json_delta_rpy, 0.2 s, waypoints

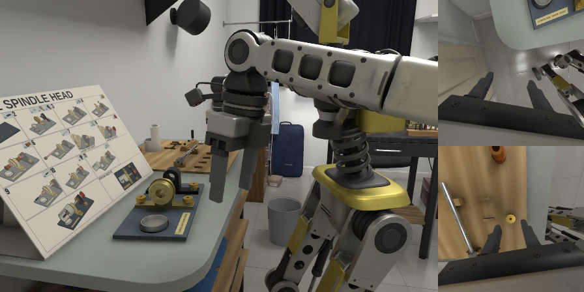R 284 -341 935, 0 0 -100, -98 21 0, 41. L 353 320 1030, 15 0 -99, -68 -72 -10, 72. Base. Camera 427 793 1229, -11 -96 -26, -99 12 -2

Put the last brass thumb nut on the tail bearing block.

{"right": {"position": {"x": 0.4, "y": 0.3, "z": -5.0}}, "left": {"position": {"x": 0.1, "y": 0.4, "z": -0.2}, "rotation": {"roll": 0.0, "pitch": 0.0, "yaw": -0.3}}}
